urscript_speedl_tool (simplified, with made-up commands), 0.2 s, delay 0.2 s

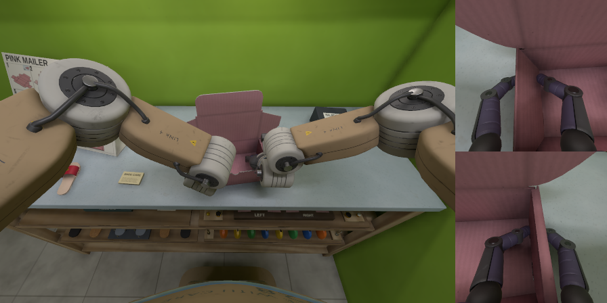R 112 512 404, 0 67 74, 100 -4 3, 3, tips 0 -8 142, 0 12 145. L -81 494 377, -13 68 72, 99 4 14, 22, tips 0 17 144, 0 -22 145. Base. Head 0 50. Camera 528, 0 77 64, 100 0 0

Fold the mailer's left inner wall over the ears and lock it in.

right: speedl(in_tool([0.000, 0.000, 0.000, 0.00, 0.00, 0.00]), a=5)
right: rq_move(255)
right: set_thumb([0.000, 0.000, 0.000])
right: set_index([0.000, 0.000, 0.000])
left: speedl(in_tool([0.000, -0.015, -0.003, 0.04, -0.01, 0.00]), a=5)
left: rq_move(255)
left: set_thumb([0.000, -0.010, -0.002])
left: set_index([0.000, 0.002, 0.006])
set_base([0.000, 0.000, 0.00])
set_head([0.00, 0.00])
